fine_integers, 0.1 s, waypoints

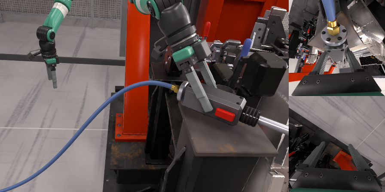R 273 -27 956, 0 0 -100, -9 -100 0, 80. L 169 784 1284, -21 59 -78, -94 -33 1, 52. Base. Camera 590 1020 1571, -56 -62 -54, -78 62 9
27346,-2701,95584,-31364,1464,-54,8000,16852,78408,128395,-21570,15383,7662,5193,0,0,0

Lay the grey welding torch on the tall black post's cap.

27393,-2562,95542,-31350,1463,-55,8000,17098,78660,127291,-21447,15153,7628,4193,38,53,-7
